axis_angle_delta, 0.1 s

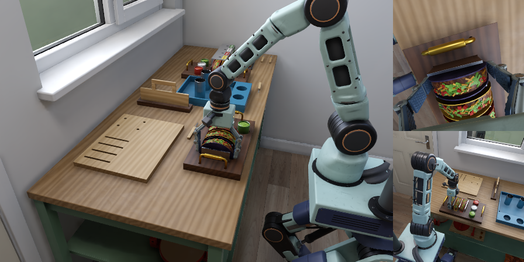R 418 -48 43, 0 0 -100, 100 -2 0, 123. Base. Camera 256 840 707, 22 -81 -54, -96 -27 2

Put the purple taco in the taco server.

position: 0.0 0.0 -0.1; gripper: 13.8
base: 0.0 0.0 0.0
